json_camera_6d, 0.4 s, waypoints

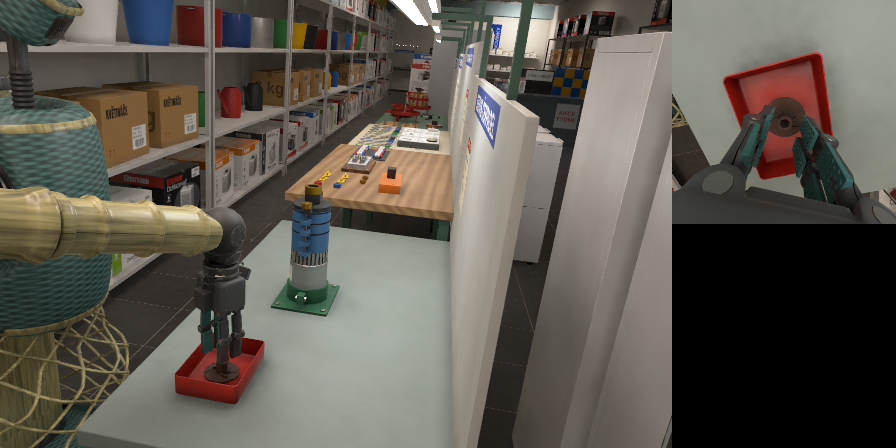R -218 231 1008, -7 94 32, 74 26 -61, 36. Base. Camera 1359, 7 -95 -32
{"arm": {"position": [-0.218, 0.231, 1.008], "rotation": [0.665, -0.198, 0.721, 0.744, 0.262, -0.615], "gripper": 0.036}, "base": [0.000, 0.000, 0.000]}

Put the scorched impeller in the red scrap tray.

{"arm": {"position": [-0.243, 0.140, 0.982], "rotation": [0.665, -0.198, 0.720, 0.744, 0.257, -0.617], "gripper": 0.076}, "base": [0.000, 0.000, 0.000]}
